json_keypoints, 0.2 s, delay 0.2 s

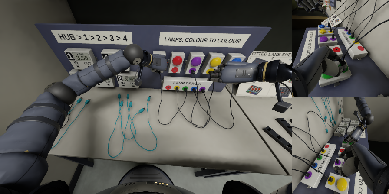R 475 -314 1061, 75 -6 -66, 8 100 0, 18, tips 15 23 125, 15 70 125, 6 44 74, -10 40 66, -21 39 59. L 608 -72 1027, 73 -7 -68, 9 100 -1, 1, tips 23 -37 123, 16 -60 126, 6 -45 63, -10 -43 56, -21 -42 51. Base. Head 0 48. Camera 121 -1 1332, 67 0 -74, 0 -100 0
{"right": {"points": [385.1, -306.4, 1140.7, 473.4, -332.6, 1061.4, 476.4, -294.5, 1061.4], "thumb": [15.2, 23.5, 124.5], "index": [15.2, 69.6, 125.4], "middle": [6.0, 43.8, 74.3], "ring": [-10.0, 40.2, 65.7], "little": [-21.1, 39.5, 59.2]}, "left": {"points": [520.3, -63.5, 1107.9, 609.1, -62.1, 1026.5, 607.2, -82.5, 1026.7], "thumb": [23.1, -36.7, 123.2], "index": [15.7, -59.8, 125.6], "middle": [6.4, -44.6, 63.3], "ring": [-10.0, -42.6, 56.0], "little": [-21.5, -42.0, 51.3]}, "base": [0.0, 0.0, 0.000], "head": [0.001, 0.838]}

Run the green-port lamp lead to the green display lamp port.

{"right": {"points": [385.2, -306.7, 1140.7, 473.4, -333.0, 1061.3, 476.4, -294.7, 1061.3], "thumb": [15.2, 23.9, 124.6], "index": [15.0, 69.6, 125.4], "middle": [6.0, 43.8, 74.8], "ring": [-10.1, 40.1, 65.3], "little": [-21.5, 39.6, 58.6]}, "left": {"points": [540.8, -54.9, 1100.4, 630.2, -51.3, 1019.8, 628.8, -71.2, 1019.8], "thumb": [20.5, -69.8, 106.8], "index": [23.2, -23.2, 106.0], "middle": [6.3, -44.6, 63.4], "ring": [-10.5, -42.2, 56.3], "little": [-21.1, -42.0, 51.4]}, "base": [0.1, 0.0, 0.000]}
